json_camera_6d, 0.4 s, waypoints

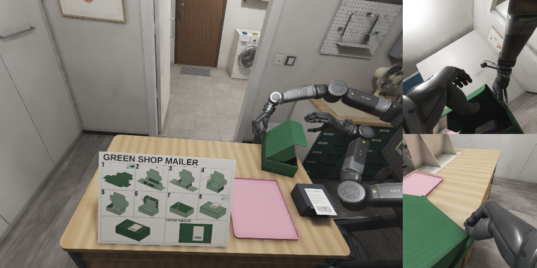R 331 9 1107, 12 99 3, -99 12 -6, 0, tips 13 41 123, 22 49 125, 4 52 125, -12 51 122, -28 53 109. L 526 -49 980, -85 21 49, 44 80 41, 56, tips 15 -11 125, 21 -82 126, 4 -82 125, -12 -83 122, -27 -85 109. Base. Camera 1564, 10 -79 -61
{"right": {"position": [0.331, 0.009, 1.107], "rotation": [0.066, 0.019, -0.998, -0.991, 0.117, -0.064], "gripper": 0.000, "thumb": [0.013, 0.041, 0.123], "index": [0.022, 0.049, 0.125], "middle": [0.004, 0.052, 0.125], "ring": [-0.012, 0.051, 0.122], "little": [-0.028, 0.053, 0.109]}, "left": {"position": [0.526, -0.049, 0.980], "rotation": [0.307, -0.562, 0.768, 0.435, 0.801, 0.411], "gripper": 0.056, "thumb": [0.015, -0.011, 0.125], "index": [0.021, -0.082, 0.126], "middle": [0.004, -0.082, 0.125], "ring": [-0.012, -0.083, 0.122], "little": [-0.027, -0.085, 0.109]}, "base": [0.000, 0.000, 0.000]}

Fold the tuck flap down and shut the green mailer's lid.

{"right": {"position": [0.331, 0.010, 1.107], "rotation": [0.066, 0.019, -0.998, -0.991, 0.116, -0.063], "gripper": 0.000, "thumb": [0.014, 0.044, 0.122], "index": [0.022, 0.051, 0.125], "middle": [0.004, 0.051, 0.124], "ring": [-0.012, 0.051, 0.122], "little": [-0.028, 0.052, 0.109]}, "left": {"position": [0.495, -0.075, 0.971], "rotation": [0.289, -0.560, 0.777, 0.627, 0.724, 0.288], "gripper": 0.055, "thumb": [0.015, -0.011, 0.125], "index": [0.021, -0.081, 0.125], "middle": [0.004, -0.082, 0.125], "ring": [-0.012, -0.083, 0.121], "little": [-0.027, -0.084, 0.109]}, "base": [0.000, 0.000, 0.000]}
